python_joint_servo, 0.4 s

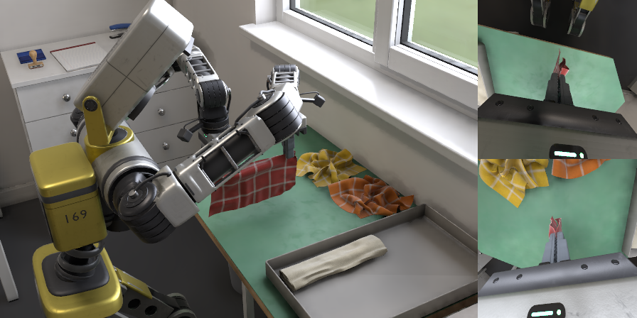R joints 116 2 -112 70 -60 80 60, 489 23 150, 4 0 -100, 0 -100 0, 2. L joints 110 22 -90 121 110 -87 99, 290 25 152, 0 0 -100, 1 100 0, 2. Torso joints 297. Base. Camera -143 -1078 875, 35 79 -50, 90 -43 -5
right.servo_j([2.019, 0.039, -1.960, 1.214, -1.047, 1.397, 1.045])
right.gripper.move(0.002)
left.servo_j([1.923, 0.376, -1.565, 2.110, 1.923, -1.519, 1.720])
left.gripper.move(0.002)
torso.move(0.297)
base.move(0.000, 0.000, 0.000)

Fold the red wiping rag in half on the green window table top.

right.servo_j([2.000, -0.084, -1.946, 1.104, -1.055, 1.397, 1.071])
right.gripper.move(0.000)
left.servo_j([1.913, 0.525, -1.562, 2.199, 1.921, -1.545, 1.665])
left.gripper.move(0.000)
